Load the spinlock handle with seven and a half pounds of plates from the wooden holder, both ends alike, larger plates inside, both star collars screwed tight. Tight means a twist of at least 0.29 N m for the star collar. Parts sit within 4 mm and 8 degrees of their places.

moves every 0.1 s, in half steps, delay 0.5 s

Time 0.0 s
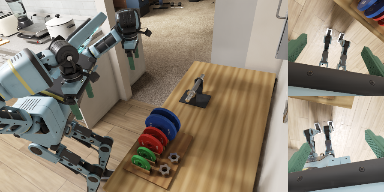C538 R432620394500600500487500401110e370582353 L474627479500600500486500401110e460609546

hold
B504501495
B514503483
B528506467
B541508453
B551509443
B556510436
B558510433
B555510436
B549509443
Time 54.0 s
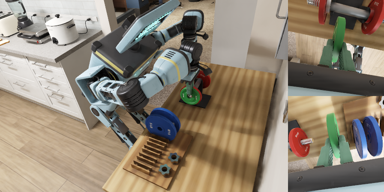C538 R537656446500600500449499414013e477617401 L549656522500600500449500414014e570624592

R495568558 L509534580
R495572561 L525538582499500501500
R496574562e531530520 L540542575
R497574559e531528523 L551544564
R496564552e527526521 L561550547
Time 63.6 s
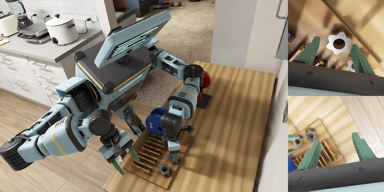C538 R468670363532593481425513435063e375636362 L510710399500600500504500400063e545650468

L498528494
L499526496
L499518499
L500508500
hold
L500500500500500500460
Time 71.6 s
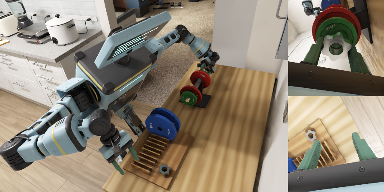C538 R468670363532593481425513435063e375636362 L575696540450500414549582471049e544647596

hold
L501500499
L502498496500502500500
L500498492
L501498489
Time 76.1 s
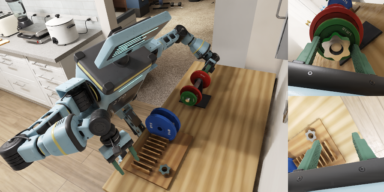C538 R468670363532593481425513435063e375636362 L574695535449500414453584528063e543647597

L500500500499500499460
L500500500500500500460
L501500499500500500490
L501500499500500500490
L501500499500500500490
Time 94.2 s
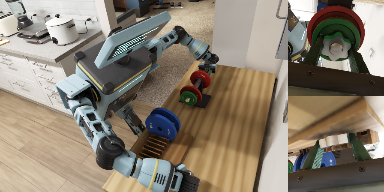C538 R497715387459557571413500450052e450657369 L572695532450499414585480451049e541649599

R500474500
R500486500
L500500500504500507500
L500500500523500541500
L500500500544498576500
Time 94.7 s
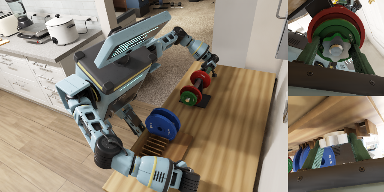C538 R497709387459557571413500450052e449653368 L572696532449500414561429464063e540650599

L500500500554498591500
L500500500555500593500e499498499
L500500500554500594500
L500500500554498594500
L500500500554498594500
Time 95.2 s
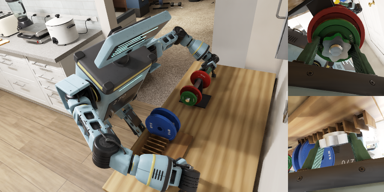C538 R497705387459557571413500450052e448652367 L572696532449500414569441459063e541650599

L500500500554498594500
L500500500554500594500
L500500500554500594500
L500500500555498593500e497500500
L499500501555498593500
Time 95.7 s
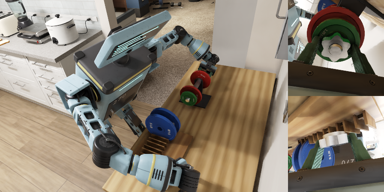C538 R497705387459557571413500450052e448652367 L572696532449500414579539453063e542649598

L499498501554498594500
L500500500553500592500
L501500499548500581500
L500500500539500565500
L499500501522500537500
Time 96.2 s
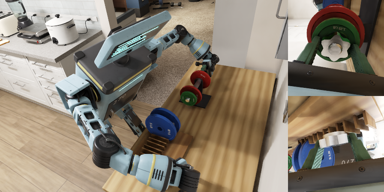C538 R497705387459557571413500450052e448652367 L572696532449500414511599494063e543647597

L500500500506500513500
hold
L500500500500500500460
L500500500501500499460
L500500500499500499460
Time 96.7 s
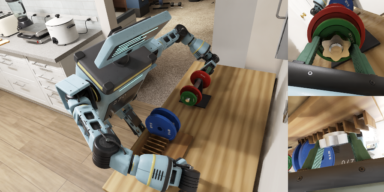C538 R497705387459557571413500450052e448652367 L572696532449500414439571537063e543646597

L500500500499500499490
L500500500500500500490
L500500500500500500490
hold
hold
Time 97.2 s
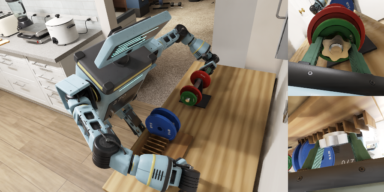C538 R497705387459557571413500450052e448652367 L572696532449500414435565539051e543646597

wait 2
Re504492502
Re510478505 Le496504504
Re514470506
Re514472506
Re512472508
R501498501e514474509
Re518476511
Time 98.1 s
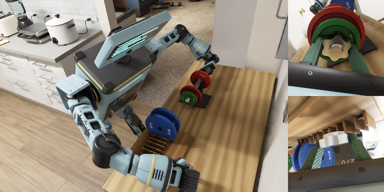C538 R497705387459557571413500450052e448651368 L572696532449500414435566539051e543646597

Re519478512
Re518476514
hold
hold
hold
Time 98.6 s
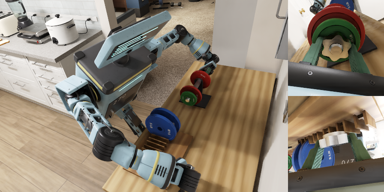C538 R497705387459557571413500450052e452643370 L572696532449500414435566539051e543647597

R501488499499496496500 L500500500477500459500
R501476499498492491500 L500500500452500419500
R504462499495486486500e485476492 L500500500447502408500e501500501
R508450500494480481500e479476489 L500500500446502406500e500502500
R515442502493476477500e481474490 L500500500445500405500
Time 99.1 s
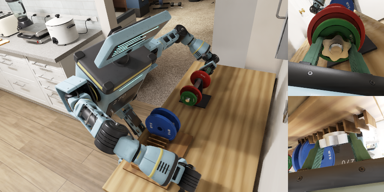C538 R497705387459557571413500450052e455639372 L572696532449500414435566539051e543647597

R519442507494474476500e492470500 L500500500446500406500
R525444513493474474500 L500502500446502406500
R529448517493474474500 L500502500445502405500
R531454523494474476500 L500502500445502407500
R534458532493474477500e505484509 L500502500445502407500e496510504
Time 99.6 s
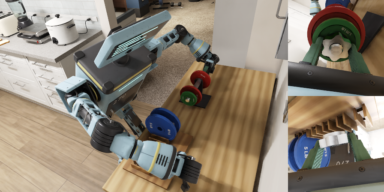C538 R499697387458564564420507441052e452634371 L572695532448500414493600505051e543647597

R535464539492474475500e512466519 L500502500445502405500
R536470543494474476500e514456528 L500502500445502405500
R537474550494472476500e513464526 L500502500446502406500
R535482554494472476500e514476522 L500502500447502408500
R536488562494474476500e514480522 L500502500454502418500
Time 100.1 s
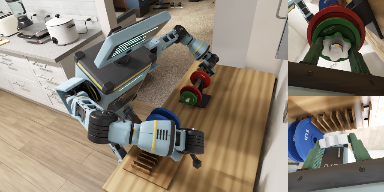C538 R505683391461578549440520422052e451624373 L572695532449500414570558458050e542648598

R534494566494474476500e516480524 L500502500464502436514
R533500570496472474500e516488521 L500500500480500462500
R531506574496474474500e516506512
R530510575494474476500
R529514578494472476500
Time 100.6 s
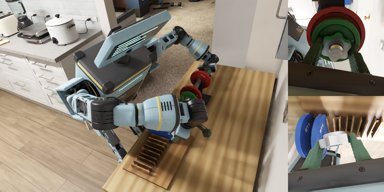C538 R515675404470589534468525408052e455616379 L572695532449500414578458454050e540650599

R526520581496472474500
R522524579497474476500 L500502500504502507500
R522526576497474476500e522498528 L500500500523500541500
R521528575499472474500e524498530 L500500500544498576500
R518528572499472474500 L500500500553498590500
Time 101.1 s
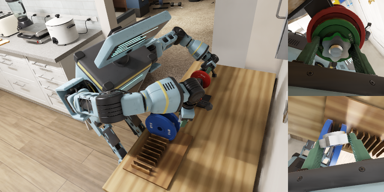C538 R524675424485596523499523403052e460614384 L572695531449500414561429464064e540651599

R516530569499474474500 L500500500554500594500
R513532563499474474500 L500500500554500594500
R512532559497474473500 L500500500554498594500
R511530552497474473500 L500500500554498594500e499500499
R510528547499472474500 L500500500554500594500
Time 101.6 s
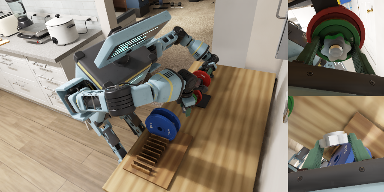C538 R531682446503598518530516406052e467614392 L571696532449500414578458454064e540650599

R507526542499472474500e509500516 L500498500555500593500
R506524534499474474500 L500500500557500594500
R505520527499476474500 L500500500555498595500
R504518520499474474500 L500500500554498594500
R503514516500474473500 L500500500555498593500
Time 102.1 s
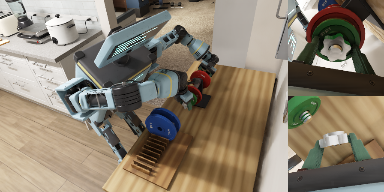C538 R535691463522596519555503417052e472616398 L571696532449500414571557458064e542648598

R505510512500476473500 L500500500555500593500
R505506509499476474500e497496497 L500500500549500585500
R504502504499478477500e496496496 L500500500541498570460e499502501
R504500504500484482500 L500500500524498543460
R503500503501490489500 L500500500508500515460
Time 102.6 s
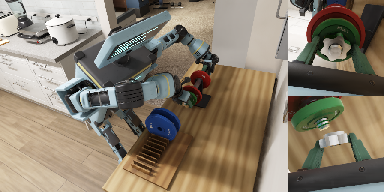C538 R537698472540588525574486434052e474617400 L572696532449500414493600504064e543647597

R501498501 L500500500501500501490
R500498500499498499500 L500500500500500500490
L500500500500500500490
hold
hold
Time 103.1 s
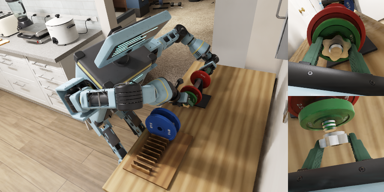C538 R538699474552578534581468451052e473618398 L572696532449500414433563539051e543647597

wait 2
R500500503500502500500 L500500500477500459500
R500500506 L499500499452502419500
R502500511 L499500499446502406500
R505500514499500501500 L499500499446500406500
R505500514e506496513 L499500499446500406500e494508505
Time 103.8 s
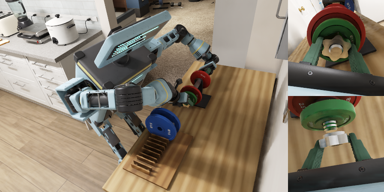C538 R538699475553577535581466453052e473618398 L572696532449500414433562540050e543647597

R506498513e508500515 L499502499446502406500
R506498510e506504510 L499502499445502405500
R505500506e504500507 L499502499446502406500
R504500504 L499502499446502406500
L499502499446502406500
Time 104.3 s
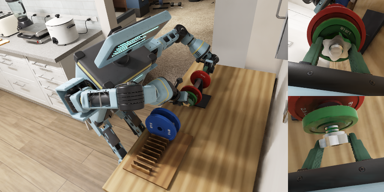C538 R538700477553578534581466452052e474619400 L572695531449500414497600502050e543647597

L499502499443502406500
L499500499443502406500
L499500499445502405500e494508502
L499500499446502409500
L499500499451502415500
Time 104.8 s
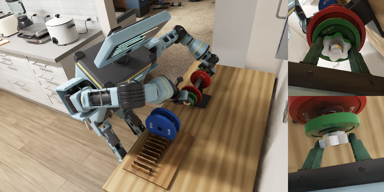C538 R539700479553578534581466452052e475618402 L571695531449500414573553457050e541648598

L500500500459502427514e496508501
L500500500476504457500
L500500500492502485500
hold
L501502501504500507500
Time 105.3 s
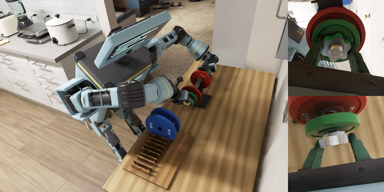C538 R539700479553578534581466452052e475619402 L571696531450500414577454455049e540650599

L501502501523500541500
L501500501544500576500
L501500501553498592500
L501500501554498594500
L501500501554500594500e500498497
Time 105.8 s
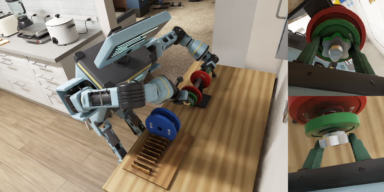C538 R539700479553578534581466452052e476618402 L571696531449500414561430463063e540650599

L501500501554500594500
L501500501554498594500
L500502500555498593500
L500502500554500594500
L501500501554500594500
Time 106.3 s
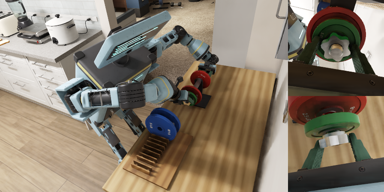C538 R539700479553578534581466452052e476618402 L571695531449500414586509449063e541649598

L503500503555498593500e500498500
L501500501555498595500
L501500501555498595500
L501500501554500591500
Re501500501 L501502501548500584500e500502500
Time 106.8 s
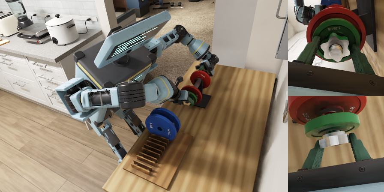C538 R539700479553578534581466452052e476618402 L571696531449500414537590478063e542647598

L501502501540498569500
L503500500523500538500
L500500500506500513500
hold
L501502501500500500460
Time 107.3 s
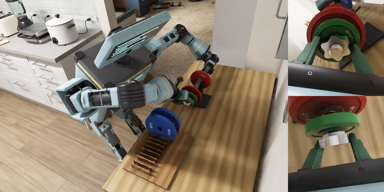C538 R539700479553578534581466452052e476618402 L571695531449500414453583529063e543646597

L501502501501500499460
L500500500500500500460
L500500500500500500460
L500500500500500500490
L500500500500500500490
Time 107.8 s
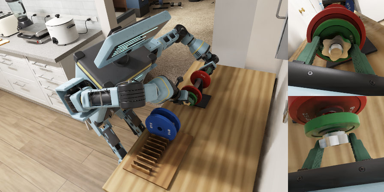C538 R539700479553578534581466452052e476618402 L571695531449500414434564539063e543647597

L500500500500500500490
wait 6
Le494512502
Re501502501 Le490514506
hold
Re501500501 Le491512505
hold
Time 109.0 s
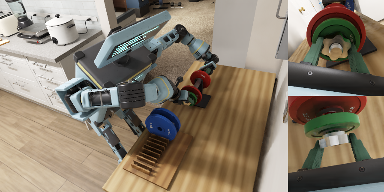C538 R539700479553578534581466452052e476618402 L571696531449500414434564539049e543646597

Le493516504
Le491518505
hold
Le494508502
hold
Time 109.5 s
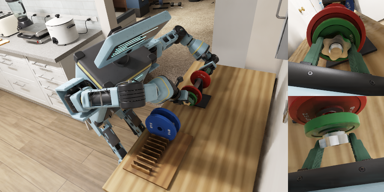C538 R539700479553578534581466452052e476618402 L571696531449500414434564539049e541649599

hold
hold
L500500500475502460500
L500500500452502419500
L500500500446502406500e493516504
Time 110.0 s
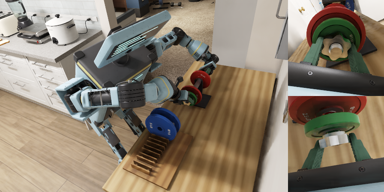C538 R539700479553578534581466452052e476618402 L571696531449500414434564539049e539652600

L500502500446502406500
R503498503 L499502499446502406500e488520505
L499502499446502406500e486526505
L499502499447502410500
L500502500449502412500
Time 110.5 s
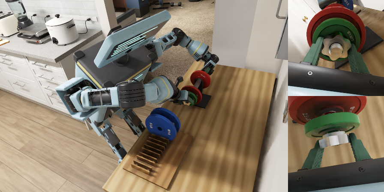C538 R539700479553578534581466452052e476618402 L571695531449500414457587526049e539653600

L500502500450502413500e496504501
L499502499451502415500e504496499
L499502499451502415500e506498498
L499504499451502415500e506498498
L499504499451502415500
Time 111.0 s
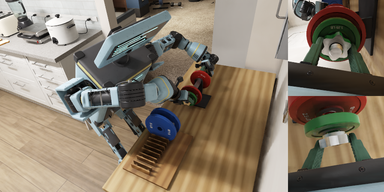C538 R539700479553578534581466452052e476618402 L571695531449500414541588476049e535659602

L500504500451502415500e501504499
L500504500452504416500
L500504500456502421500e510492496
L501504499465502437515e513474497
R501498501 L501504499482502465514
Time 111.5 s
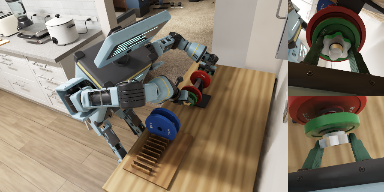C538 R539700479553578534581466452052e476618402 L571695531450500414586512450049e534660602

hold
hold
L499500501508500512500
L499500501528500550500
L500500500546498582500
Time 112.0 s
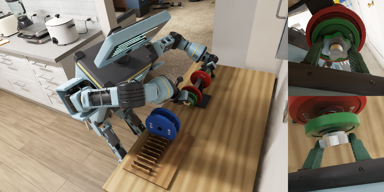C538 R539700479553578534581466452052e476618402 L571695531449499414564433463054e535659602

L500500500554498591500
L500500500554500594500e507484496
L501500501554500594500
L501500501554500594500
L500500500555498595500
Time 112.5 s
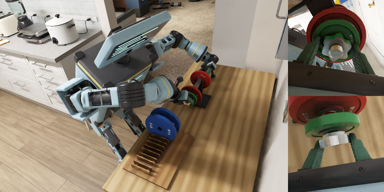C538 R539700479553578534581466452052e475618402 L571696531449500414571444458063e536657601

L500500500555498593500e500494500
L500500500554500594500
L501500501554498594500
L501500501554498594500
L500500500554500594500
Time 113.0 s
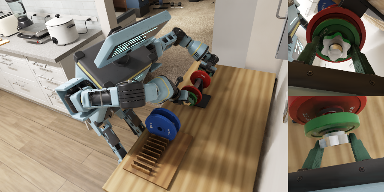C538 R539700479553578534581466452052e475618402 L571696531449500414577543453063e539652600

L500500500555500595500e503498497
L500500500553500590500
L500500500544500573500
L500500500532500554500
L500500500517498528500
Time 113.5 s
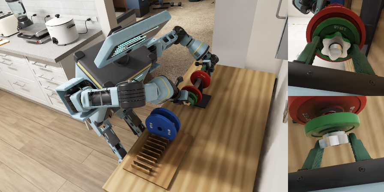C538 R539700479553578534581466452052e476618402 L571696531449500414508600495063e541649599

hold
L501500501500500500500
L501500501500500500460
L500500500500500500460
L499500501500500500460
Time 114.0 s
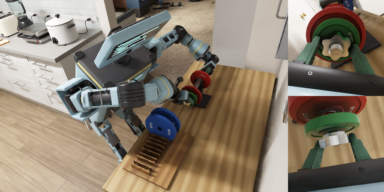C538 R539700479553578534581466452052e475618402 L571696531448500414440571536063e542648598

L500500500500500500490
L500500500492500488490
L500500500470502452490
L500500500452502419500e496508501
R503498503 L500500500446500409500
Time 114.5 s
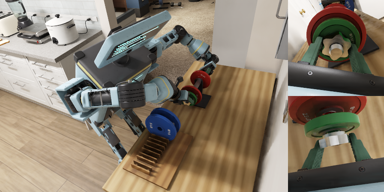C538 R539700479553578534581466452052e475618402 L571696531449500414437568538051e541648598

L500500500446500406500
L500500500446502406500
Re501500501 L499502501446502406500e494510502
L499502501445502405500
L499502501446502406500
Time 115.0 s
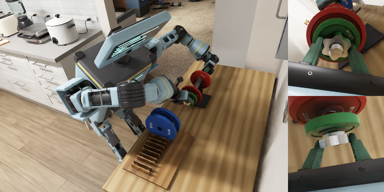C538 R539700479553578534581466452052e475618402 L571696531448500414464591521050e541649598

L499502501446502406500e494512502
L500502500445502405500
L503504497446502406500e496514501
R504498502 L503504497446502406500
L503504497446502406500e491518502
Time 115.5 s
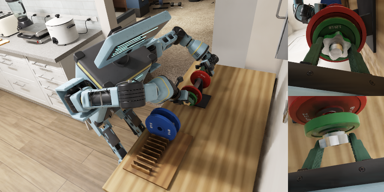C538 R539700479553578534581466452052e476618402 L571695531449500414550582471049e540651600

L503504497449502409500
L503504497452500416500e501506499
L503504497461500433514
L503504497480500462500
hold
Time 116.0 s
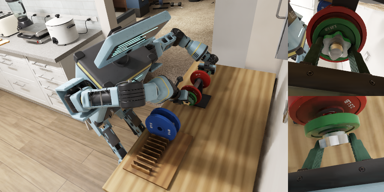C538 R539700479553578534581466452052e476618403 L571695531449500414586491449049e538654601

L501500499
L500500500508500512500
L500500500527498548500
L500500500546498582500
L500500500554500594500
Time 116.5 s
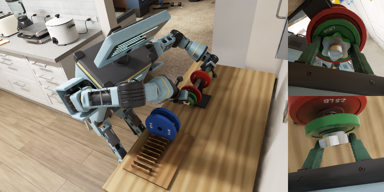C538 R539700480552578534581466452052e476618403 L571696531449500414556424467064e537656601

L500500500555500593500e506490498
L500500500555500593500
L501500501554498594500
L500500500554498594500
L500500500554498594500e506494498
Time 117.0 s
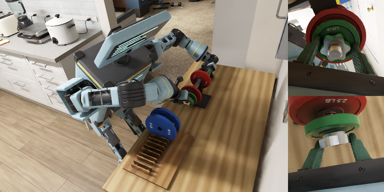C538 R539700479553578534581466452052e476618403 L571696531449500414577455455063e538654600

L500500500554498594500
L501500501554500594500
L500500500555500595500
L500500500557498594500e500498500
L500500500555498593500
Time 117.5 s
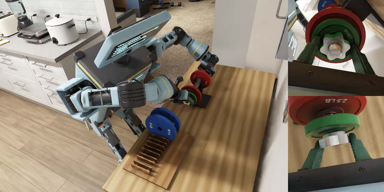C538 R539700479553578534581466452052e476618403 L571696531449500414572554457063e540650599

L500500500551498591500
L501500499548500584500
L501500499539500567500
L500502500522500537500
hold
